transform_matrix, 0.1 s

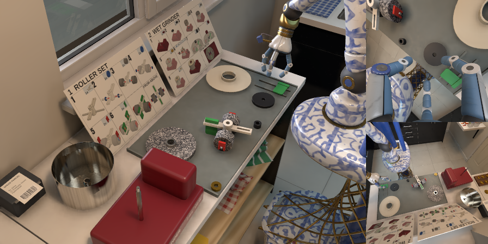R 379 -62 1010, 2 41 -91, 6 -91 -41, 68, tips 0 -42 147, 36 20 147, -36 21 147. Base. Camera -32 1269 1961, 39 -63 -67, -84 -54 1
matrix: 0.998 0.056 0.017 0.379 0.045 -0.910 0.411 -0.062 0.038 -0.410 -0.911 1.010; gripper: 0.068; thumb: 0.000 -0.042 0.147; index: 0.036 0.020 0.147; middle: -0.036 0.021 0.147
base: 0.000 0.000 0.000

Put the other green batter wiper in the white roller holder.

matrix: 1.000 0.021 0.007 0.367 0.014 -0.829 0.559 -0.116 0.018 -0.559 -0.829 1.009; index: 0.037 0.021 0.147; middle: -0.037 0.021 0.147
